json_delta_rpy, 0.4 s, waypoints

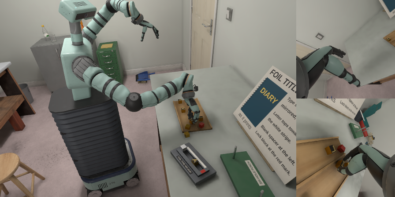R 520 -509 883, -21 -2 -98, 12 -99 0, 13, tips 13 21 104, 13 58 105, 6 36 62. L 465 -53 1191, 0 0 -100, -100 0 0, 81, tips 13 10 103, 18 -89 104, 3 -90 105. Base. Camera 150 -1203 1554, 18 81 -56, 95 -28 -10

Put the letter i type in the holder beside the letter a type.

{"right": {"position": {"x": 0.0, "y": 0.1, "z": -3.3}, "rotation": {"roll": 0.0, "pitch": -0.1, "yaw": 0.0}, "grip": 0.10, "thumb": {"thumb_x": -0.2, "thumb_y": 4.0, "thumb_z": -0.5}, "index": {"index_x": 0.0, "index_y": -4.0, "index_z": 0.0}, "middle": {"middle_x": 0.0, "middle_y": 0.0, "middle_z": 0.1}}, "left": {"position": {"x": 0.0, "y": -0.1, "z": 0.0}}, "base": {"forward": -0.1, "left": 0.1, "turn_left": 0.0}}
